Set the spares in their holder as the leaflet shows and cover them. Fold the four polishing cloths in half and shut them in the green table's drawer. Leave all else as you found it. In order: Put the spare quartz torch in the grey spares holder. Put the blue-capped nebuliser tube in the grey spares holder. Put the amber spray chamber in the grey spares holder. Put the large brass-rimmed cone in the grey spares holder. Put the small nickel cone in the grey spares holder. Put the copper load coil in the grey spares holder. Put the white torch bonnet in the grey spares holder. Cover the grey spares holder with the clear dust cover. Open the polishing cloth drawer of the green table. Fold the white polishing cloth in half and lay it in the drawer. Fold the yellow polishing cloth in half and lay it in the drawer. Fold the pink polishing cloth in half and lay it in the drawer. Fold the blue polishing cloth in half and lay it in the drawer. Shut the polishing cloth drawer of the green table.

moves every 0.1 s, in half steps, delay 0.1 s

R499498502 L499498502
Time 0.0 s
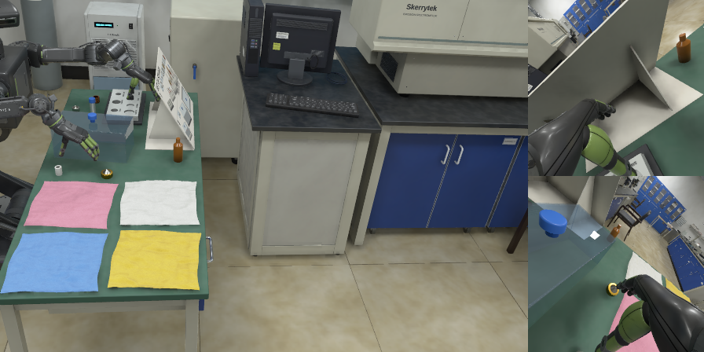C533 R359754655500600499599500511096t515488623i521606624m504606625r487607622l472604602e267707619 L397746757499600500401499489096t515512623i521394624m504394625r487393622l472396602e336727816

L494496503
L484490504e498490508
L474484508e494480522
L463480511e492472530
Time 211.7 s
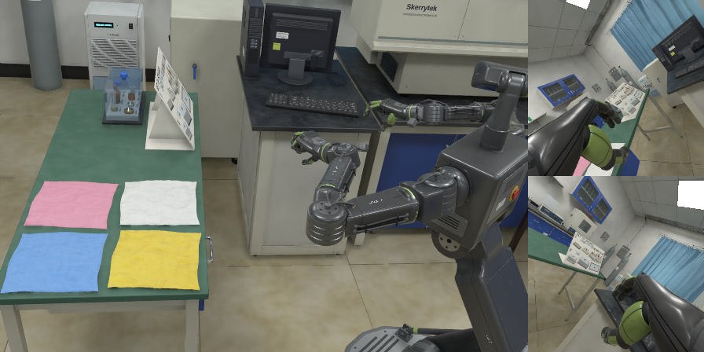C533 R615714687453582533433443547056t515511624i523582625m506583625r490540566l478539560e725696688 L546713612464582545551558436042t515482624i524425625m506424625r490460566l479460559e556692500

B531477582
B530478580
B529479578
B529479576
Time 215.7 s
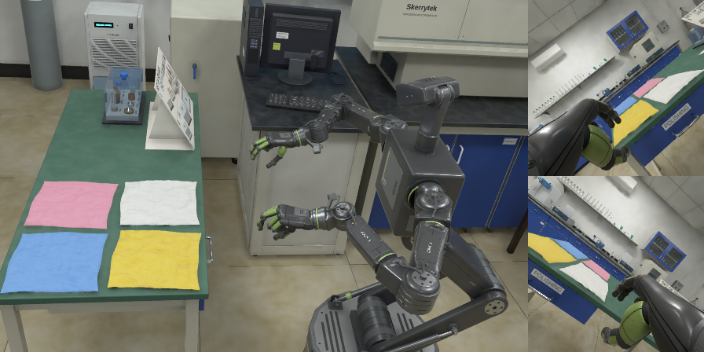C533 R520744654444582489420443485056t515511624i523582625m506583625r490540566l478539560e596726734 L525743552443582505582557492042t515482624i524425625m506424625r490460566l479460559e612722481

hold
hold
R498506492499500502500i501499500
R496512484500500504500t500502500m500499500
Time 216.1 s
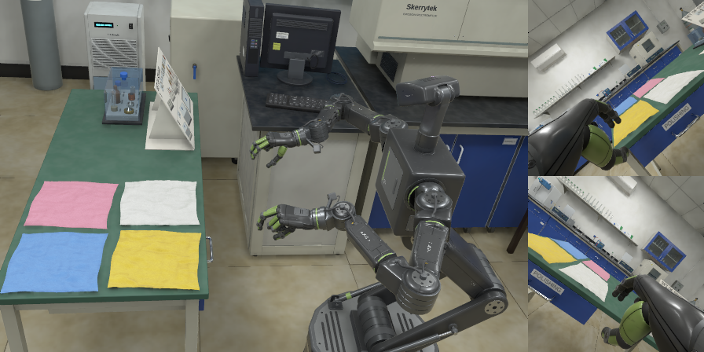C533 R520744654443582489420442485056t515511624i523582625m506583625r490540566l478539560e596726734 L525743552443582505581558492042t515482624i524425625m506424625r490460566l479460559e612722481

R495520474500500504500t500501500
R491526467499502506500t500501500
R489534459499502509500t500506500i499497500m500497499l501500499
R488536453498502511500t500501500i499500500m500499500l501500500
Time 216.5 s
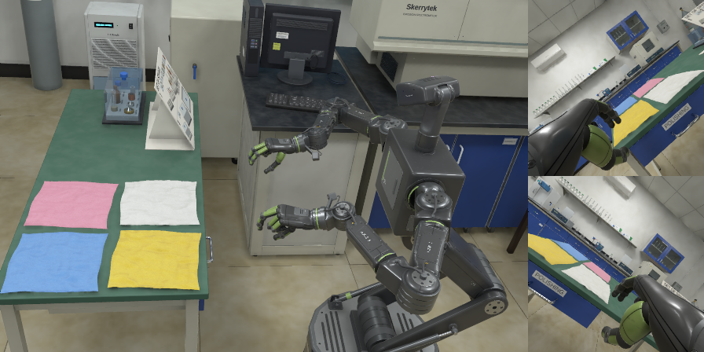C533 R518748649441580489422440486054t515512624i524582625m506582625r490540566l478539560e591730731 L525743552443582505581558493042t515482624i524425625m506424625r490460566l479460559e612722481

R486538452498502511500t501507500i500496500m500496500r500500499l500500499
R486540452498500511500t500500501i500499500m500500501r500500501l500500501 L502498501
R488538453498500511500t500505500i500497500m500498500r500500499l500499500e472540456
R488538453498502511500t499500500i500499500r500500501l500500501e472536456
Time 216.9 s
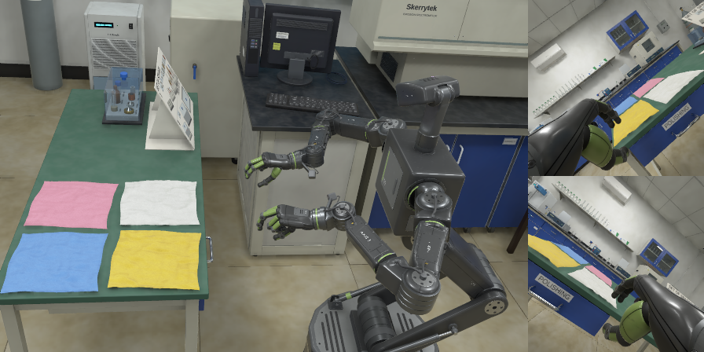C533 R514756639434575489426433487046t515517624i524579625m506579625r490540565l479539559e584740722 L525743552443582505581557493042t515482624i524425625m506424625r490460566l479460559e612722481

R486538452498502511500t500499500
R486538452499502509500t500498500i500499500m500499500
R487538455499502509500
R487538455498500511500t500501500
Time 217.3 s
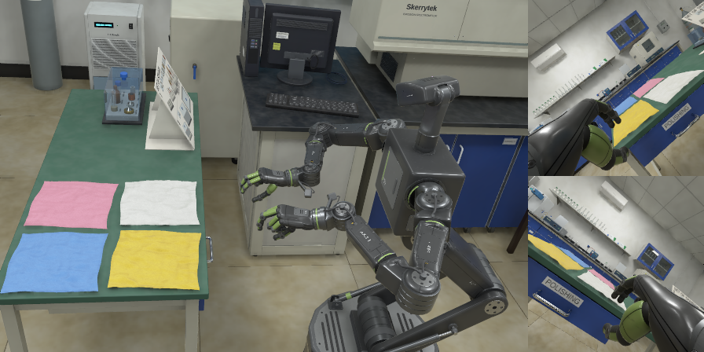C533 R510765628429570489431428489045t515517625i524578625m506578625r490540566l479539560e579749712 L525743552443582505581557493042t515482624i524425625m506424625r490460566l479460559e612722481

R488538453498500511500t501506500i500498500m500498500r500500499l500500499
R488538453498502511500t500501500i501500500m500499500
R487538455498502511500t500506499i500496500m500496499e489530447
R487536455498502511500t500501500i500499500m500499500e491526448
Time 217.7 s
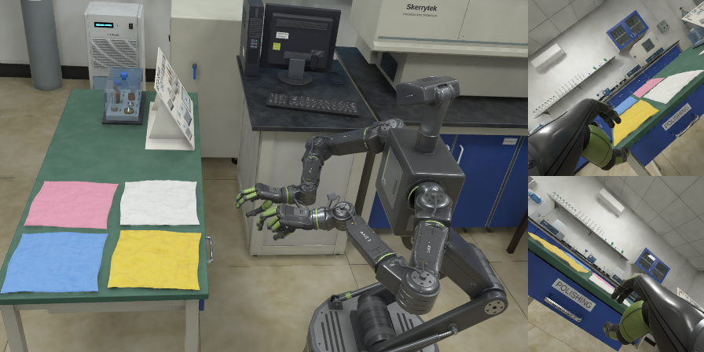C533 R507773618424564489437423490041t515520625i524576625m506576625r490540566l478539559e576758701 L525743552443582505581557493042t515482624i524425625m506424625r490460566l479460559e612722481

R487536455498502511500t500505500i500498500m500498500e494528448
R488538453497500510500t500499500m500501500r500500501e497528445
R488538453498500511500t500498500i500499500m500499500e498524443
R487536455498502511500t500498500i500499500m500498500e499522442
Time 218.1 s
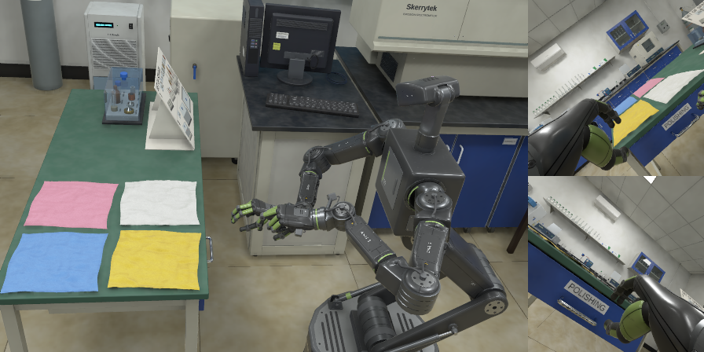C533 R503782608419557489443418492036t515523624i524574625m506574625r490540566l478539559e575764689 L525743552443582505582557493042t515482624i524425625m506424625r490460566l479460559e612722481

R488532461498502508500i500499500
R490528466499500506500m500501500
R494520475499500506500i500499500m500499500
R496514484500500504500m500499500
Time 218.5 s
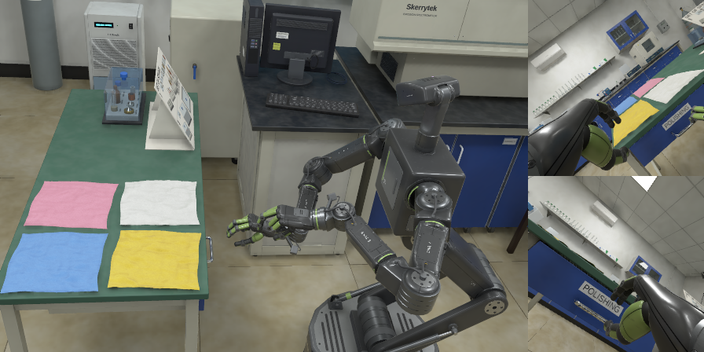C533 R499789598415552489448415493036t515521624i524573625m506573625r490540566l478539559e575768677 L525743551443582505582557493042t515482624i524425625m506424625r490460566l479460559e612722481

R500506493m500499500
R501500498
hold
hold
hold
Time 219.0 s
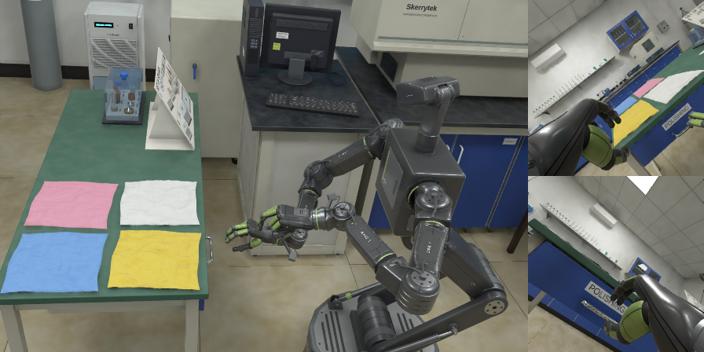C533 R499792596414550489450414493036t515521624i524572625m506572625r490540566l478539559e575769674 L525743552443582505581558493042t515482624i524425625m506424625r490460566l479460559e612722481

hold
R501496503
R500496504
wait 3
R499500502
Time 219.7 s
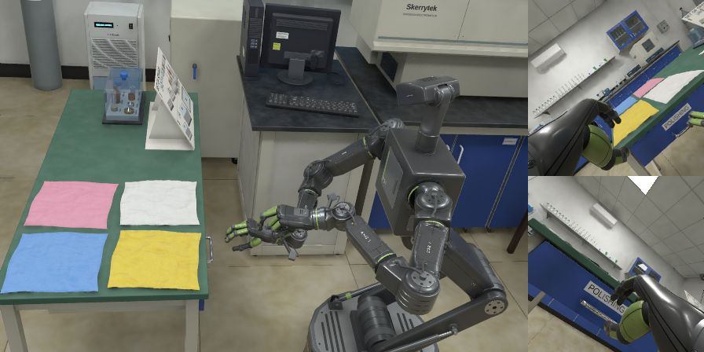C533 R499791596414550489450414493036t515521624i524572625m506572625r490540566l478539559e575769674 L525743552443582505581558493042t515482624i524425625m506424625r490460566l479460559e612722481

R495500501
R492500502t500502500i500499500m500499500
R491500504t500507499i500497499m500497499r500500498l500500499
R491502504499500502500t500502500i500499500m500499500r500500499l501500500
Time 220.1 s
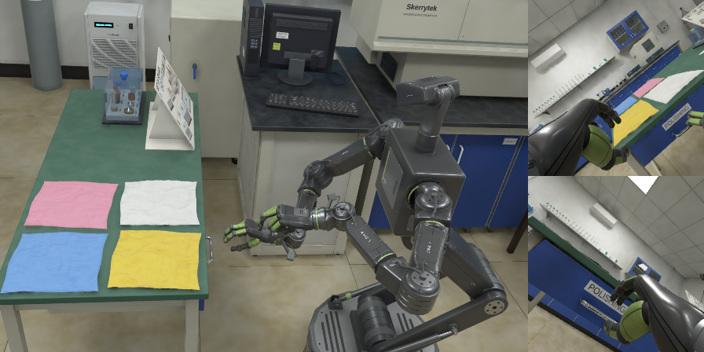C533 R497792596414550489450414493035t515521624i524572625m506572625r490540566l478539559e575769673 L525743552443582505581558493042t515482624i524425625m506424625r490460566l479460559e612722481

R490502501t500499500r499500500
R490502501t500498501i500502501m500501501r500500501l500500501
R492500502i500499500
R492500502i500499500
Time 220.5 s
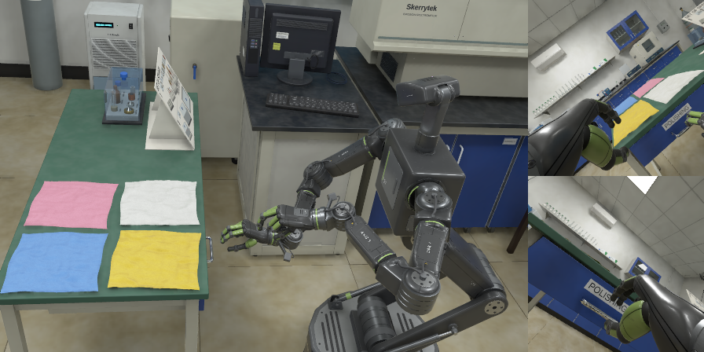C533 R494793597414550489451413494033t515523624i524572626m506571625r490540566l479539559e575769672 L525743552443582505581558493042t515482624i524425625m506424625r490460566l479460559e612722481

R492502502
R490502501m500499500
R490502501
R492502502
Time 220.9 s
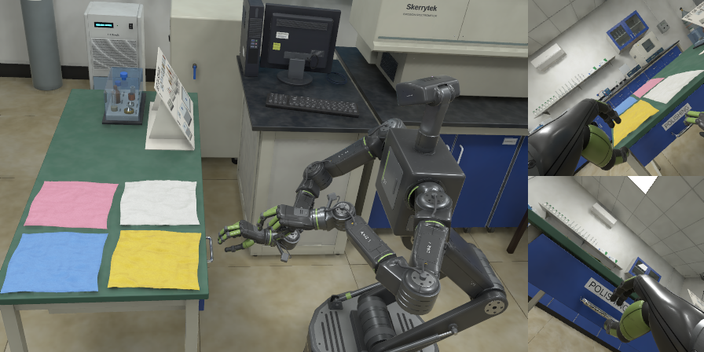C533 R492793597414550489451413494032t515523625i524570625m506571625r490540566l478539560e574769671 L525743552443582505581558493042t515482624i524425625m506424625r490460566l479460559e612722481

R492502502
R490502501
R490502501
R493502500
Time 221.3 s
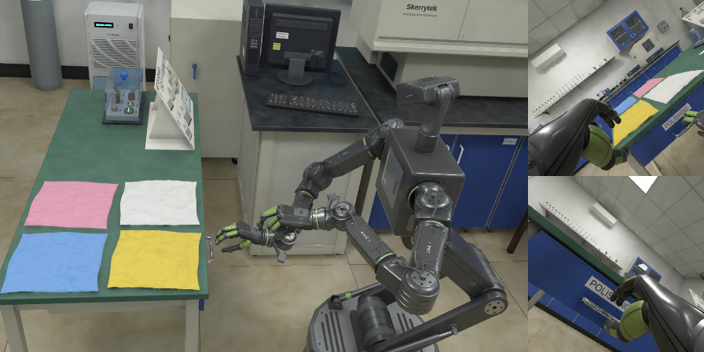C533 R490794596414550489451413494032t515523625i524570625m506570625r490540566l478539560e574768670 L525743552443582505581558493042t515482624i524425625m506424625r490460566l479460559e612722481

R492502502
R492502502t500501500i500499500m500499500
R491502499
R491502499
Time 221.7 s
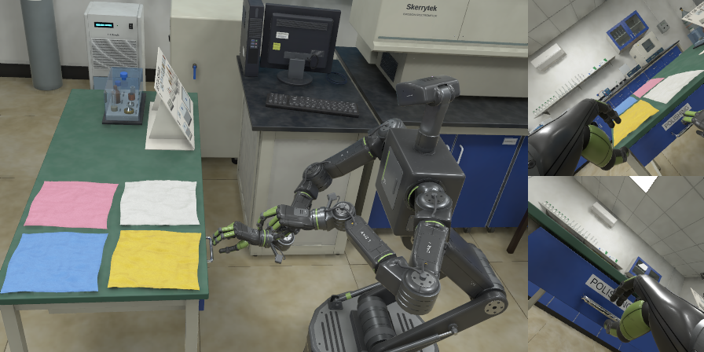C533 R488795597414550489451413494031t515524625i524570625m506570625r490540566l478539560e574768669 L525743552443582505581558493042t515482624i524425625m506424625r490460566l479460559e612722481

R492504502
R492504502
R491502499e493494489
R491502499
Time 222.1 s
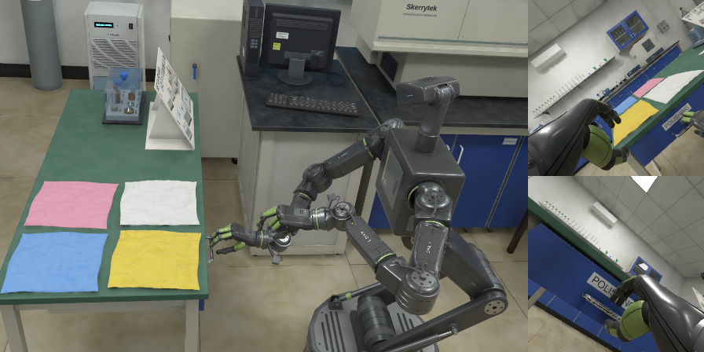C533 R485797596414550489451413494030t515524625i524569625m506569625r490540566l478539560e574768667 L525743552443582505581558493042t515482624i524425625m506424625r490460566l479460559e612722481

R493502500
R493504500
R493504500
R493502500
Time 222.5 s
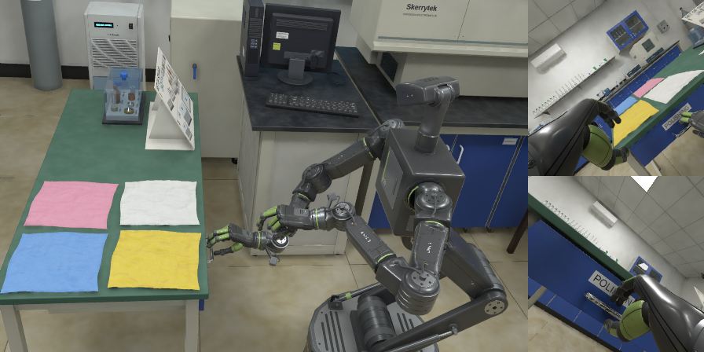C533 R483798596414550489451413494030t515524625i524569625m506569625r490540566l478539560e573767665 L525743552443582505581558493042t515482624i524425625m506424625r490460566l479460559e612722481

R491502499
R491504499
hold
R499500502
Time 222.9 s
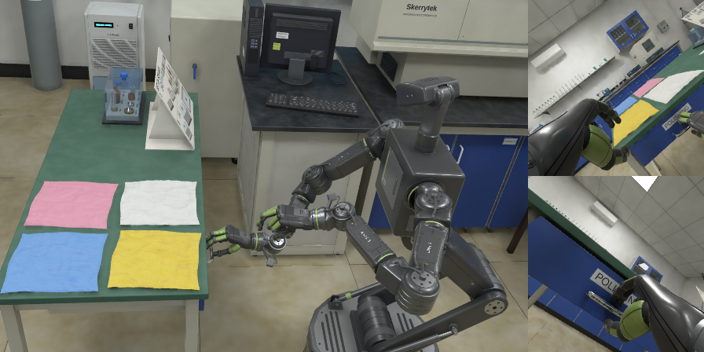C533 R481799596414550489451413494030t515524625i524569625m506569625r490540566l478539560e573767662 L525743552443582505581558493042t515482624i524425625m506424625r490460566l479460559e612722481

hold
hold
Rt500504500i500498500m500497500
Rt500506500i500495500m500495500
Rt500506500i500495500m500495500
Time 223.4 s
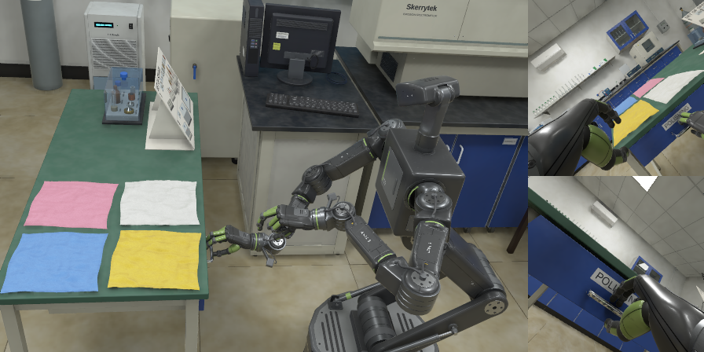C533 R481799596414550489451413494027t515526625i524568625m506568625r490540566l478539560e573767662 L525743552443582505581558493042t515482624i524425625m506424625r490460566l479460559e612722481

Rt500506500i500495500m500495500
Rt500506500i500495500m500495500
Rt500506500i500495500m500495500
Rt500506500i500495500m500495500
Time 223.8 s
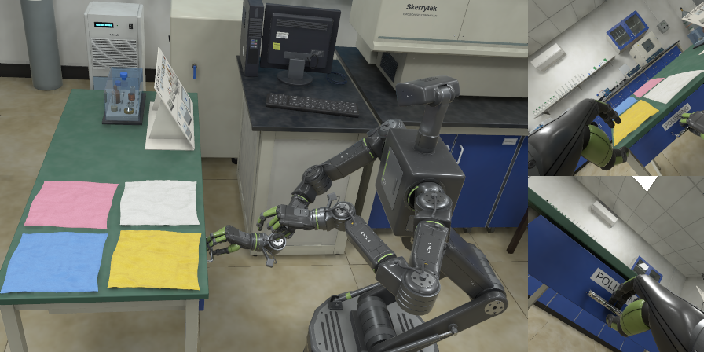C533 R481799596414550489451413494012t515534625i524562626m506561626r490540566l478539560e573767662 L525743552443582505581558493042t515482624i524425625m506424625r490460566l479460559e612722481

Rt500506500i500494500m500495500
Rt500506500i500494500m500495500
Rt500501500i500494500m500495500
Rt500504498i499498499m500498499
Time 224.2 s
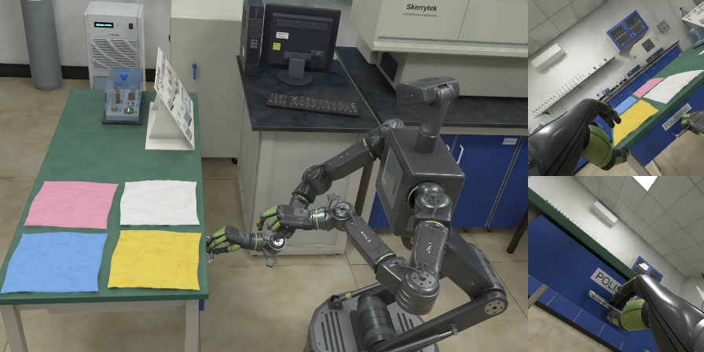C533 R481799596414550489451413494002t515538625i524556626m506556626r490540566l478539560e573767662 L525743552443582505581558493042t515482624i524425625m506424625r490460566l479460559e612722481

Rt501519492i498491496m500493495r500500498l501500499
Rt503533484i496486493m499487492r500500497l501500497
Rt505538479i496482491m499484490r500500497
Rt505535480i496482491r500500497l501500497
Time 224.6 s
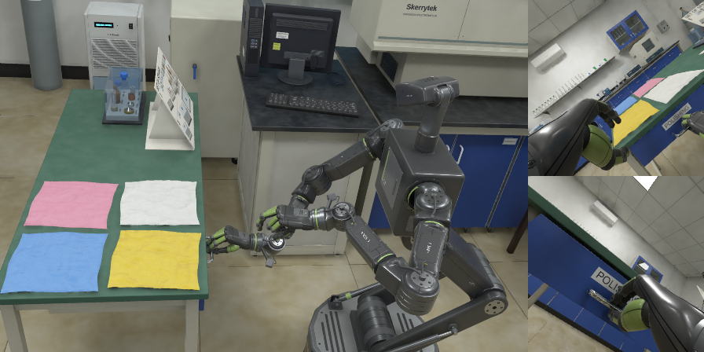C533 R481800596414550489450413494000t515543624i523554625m506553624r490540564l479539558e573767662 L525743551443582505582557493042t515482624i524425625m506424625r490460566l479460559e612722481

Rt505533482i499481491r500500497
Ri501480491m501487492r500500497l500500498
Ri500481491r500500497l500500498
hold
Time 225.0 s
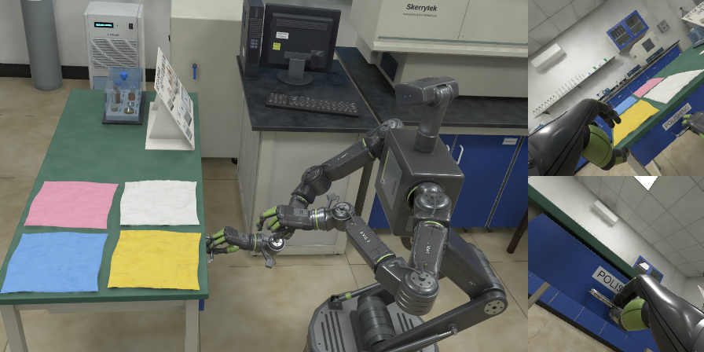C533 R480800595414550489450414494000t515544623i521554625m504552623r491540561l479539555e573767661 L525743551443582505582557493042t515482624i524425625m506424625r490460566l479460559e612722481

Rt503532482i496482491r500501497l500501498
hold
Rt504533481i496483492m500487492l500501498
R512488500r499501499
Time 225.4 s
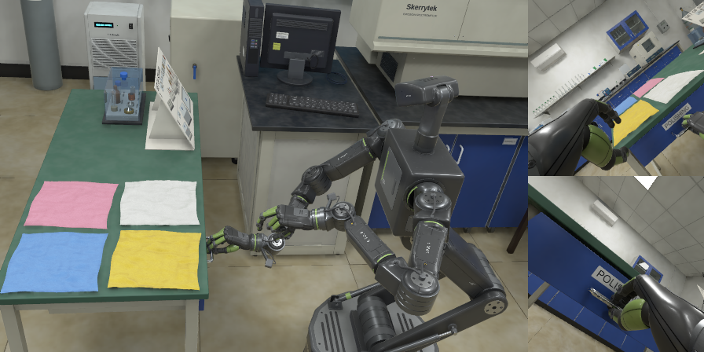C533 R480800596414550489450414494000t516545623i523553625m505551623r491541557l479540552e573767662 L525743552443582505581557493042t515482624i524425625m506424625r490460566l479460559e612722481

R515488502
R522486506
R529486505r500502499l500501499
R535486507
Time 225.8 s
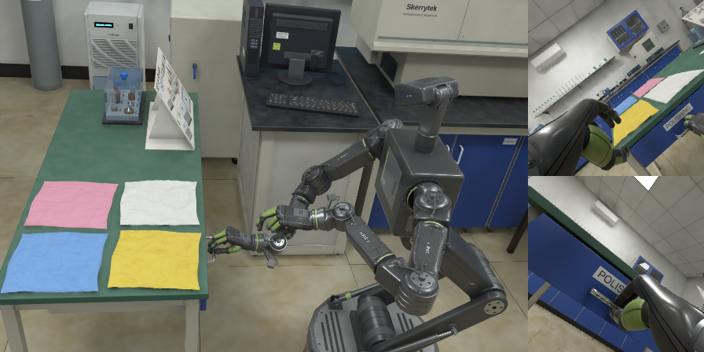C533 R483801596414550489450414493000t514545623i517554625m503551623r490541557l478541551e573768663 L525743551443582505582557493042t515482624i524425625m506424625r490460566l479460559e612722481

R540486507
R540486507
R542486508
R542486508
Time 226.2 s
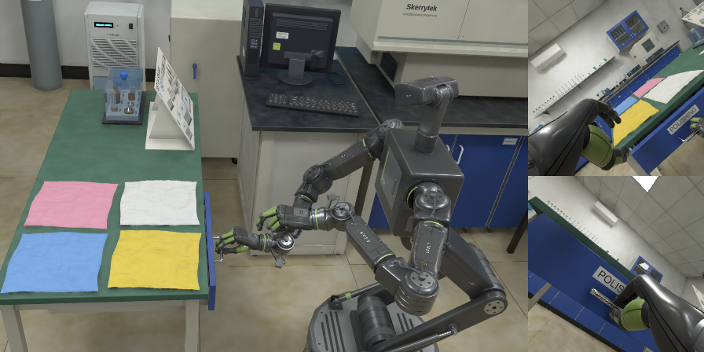C533 R489801596414551489450414493000t514545623i517554625m503551623r490543556l478542551e575770667 L525743552443582505582557493042t515482624i524425625m506424625r490460566l479460559e612722481

R542486508
R540486507
R540486507
R542486508
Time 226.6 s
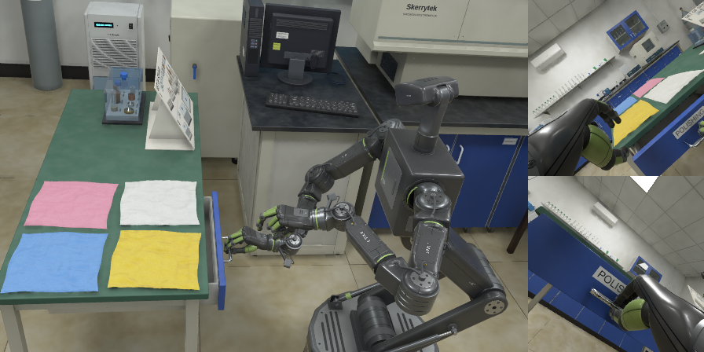C533 R496801597414551489450414493000t514545623i517554625m503551623r490543556l478542551e577772671 L525743551443582505582557493042t515482624i524425625m506424625r490460566l479460559e612722481

R543486506
R543486506
R542486508
R543486506
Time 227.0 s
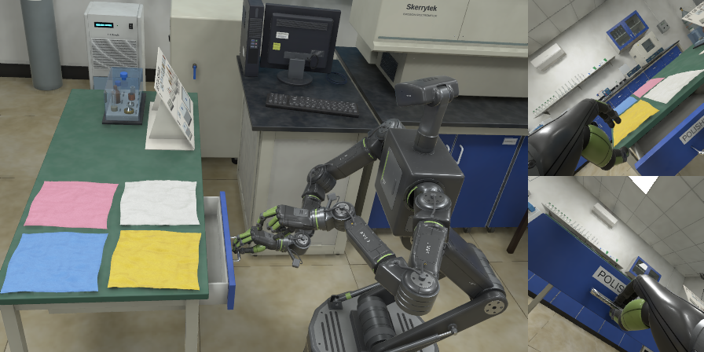C533 R504801598414551489450414493000t514545623i517554625m503551623r490543556l478542551e580774675 L525743551443582505582557493042t515482624i524425625m506424625r490460566l479460559e612722481

R542486508
R542486508
R543486506
R543486506
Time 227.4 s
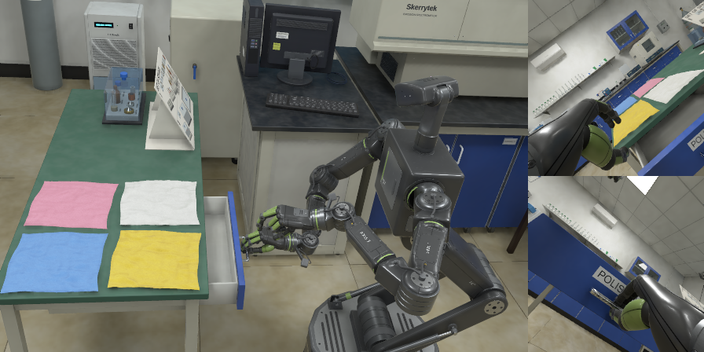C533 R511801599415551489450414493000t514545623i517554625m503551623r490543556l478542551e582776678 L525743551443582505582557493042t515482624i524425625m506424625r490460566l479460559e612722481

R543486506
R543486506
R543486506
R543486506
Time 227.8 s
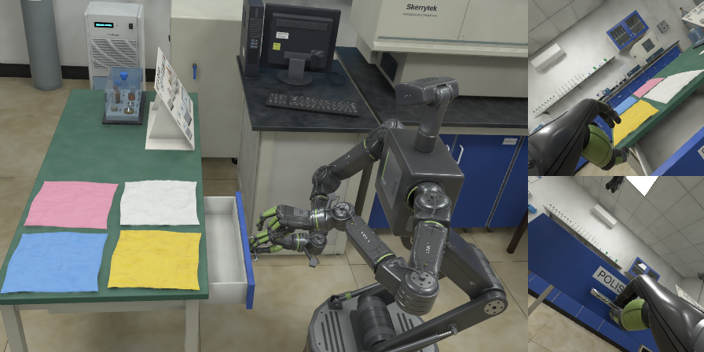C533 R518801600414551489450414493000t514545623i517554625m503551623r490543556l478542551e585778680 L525743552443582505582557493042t515482624i524425625m506424625r490460566l479460559e612722481

R543486506
R543486506
R543486506
R543486506
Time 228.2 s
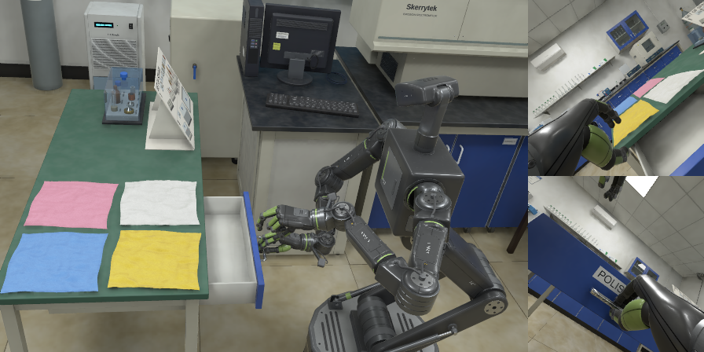C533 R525801601414551489450414493000t514545623i517554625m503551623r490543556l478542551e588779682 L525743552443582505582557493042t515482624i524425625m506424625r490460566l479460559e612722481

R543486506
R541486505
R538486506
R532486505
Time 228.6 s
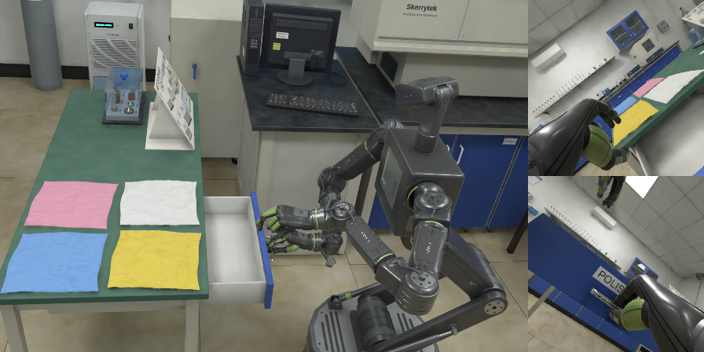C533 R532801602414551489450414493000t514545623i517554625m503551623r490543556l478542551e591781684 L525743552443582505582557493042t515482624i524425625m506424625r490460566l479460559e612722481

R526486503
R517486503
R512486503
hold
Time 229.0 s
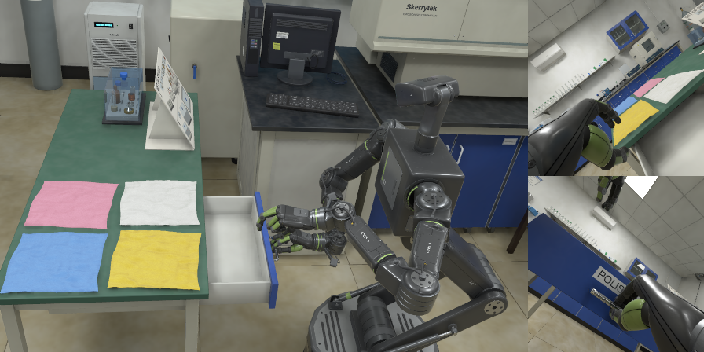C533 R535801602414551489450414493000t514545623i517554625m503551623r490543556l478542551e593782684 L525743551443582505582557493042t515482624i524425625m506424625r490460566l479460559e612722481

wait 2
R511486502
R515486502
R519486504
R521486503
R521484503
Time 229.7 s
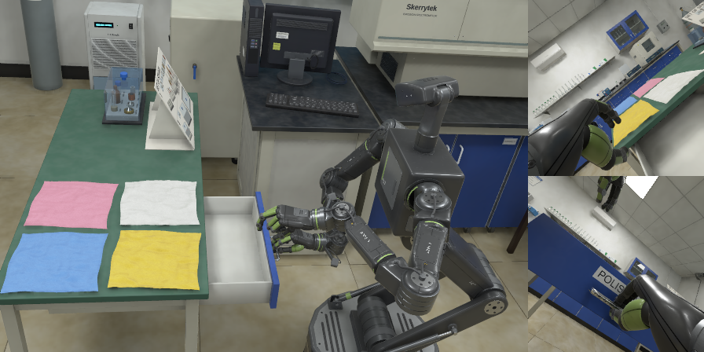C533 R536801603414551489450414493000t514545623i517554625m503551623r490543556l478542551e594782685 L525743552443582505582557493042t515482624i524425625m506424625r490460566l479460559e612722481

R521484503
R521484503
R521484503
R521484503
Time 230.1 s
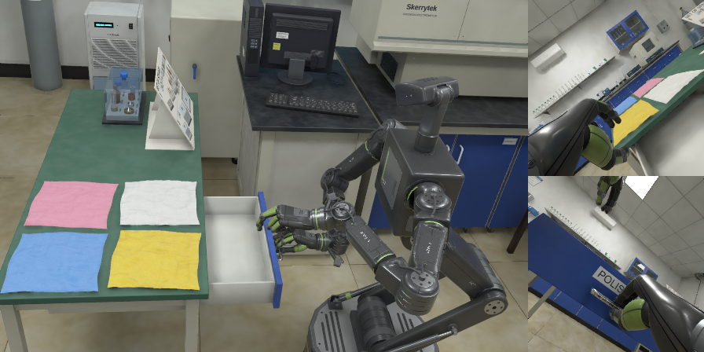C533 R538801603415551489450414493000t514545623i517554625m503551623r490543556l478542551e595783685 L525743552443582505582557493042t515482624i524425625m506424625r490460566l479460559e612722481

R521484503
R521484503
R521484503
R521484503
